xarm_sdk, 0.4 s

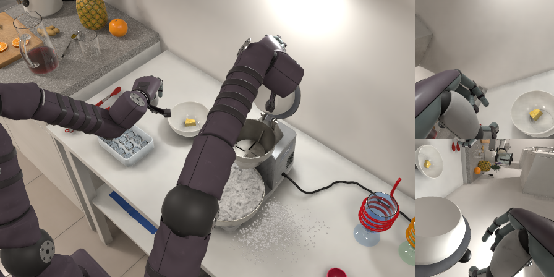R 810 52 430, 86 0 -51, 0 100 0, 31, tips 15 9 139, 15 74 140, 7 35 80, -9 32 70, -22 31 62. L 623 369 206, 35 23 -91, -76 -49 -42, 18, tips 15 -18 139, 15 -66 141, 7 -35 80, -9 -33 70, -23 -32 62. Camera 6 -438 1175, 47 46 -75, 68 -73 -1
right.set_servo_cartesian([810.4, 52.0, 430.4, 180.0, 59.0, 179.9])
right.set_gripper_position(229)
right.move_thumb(15.1, 9.0, 139.3)
right.move_index(15.0, 74.5, 140.4)
right.move_middle(6.6, 35.1, 80.1)
right.move_ring(-8.9, 32.3, 69.8)
right.move_little(-22.4, 31.4, 62.5)
left.set_servo_cartesian([623.2, 369.5, 205.7, -155.1, 0.1, -57.0])
left.set_gripper_position(134)
left.move_thumb(15.2, -17.6, 139.3)
left.move_index(14.8, -66.3, 140.5)
left.move_middle(6.6, -34.8, 79.7)
left.move_ring(-8.7, -32.6, 70.0)
left.move_little(-22.5, -31.6, 62.4)

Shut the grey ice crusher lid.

right.set_servo_cartesian([833.9, 52.9, 400.2, 180.0, 59.0, 179.8])
right.set_gripper_position(231)
right.move_thumb(15.1, 9.4, 139.4)
right.move_index(15.0, 74.6, 140.5)
right.move_middle(6.6, 35.1, 80.5)
right.move_ring(-8.4, 32.2, 70.0)
right.move_little(-21.6, 31.8, 62.5)
left.set_servo_cartesian([623.1, 369.5, 205.7, -155.0, 0.1, -57.0])
left.set_gripper_position(133)
left.move_thumb(15.3, -17.2, 139.3)
left.move_index(14.8, -67.0, 140.5)
left.move_middle(6.6, -34.8, 79.8)
left.move_ring(-8.7, -32.6, 69.6)
left.move_little(-22.5, -31.6, 62.5)
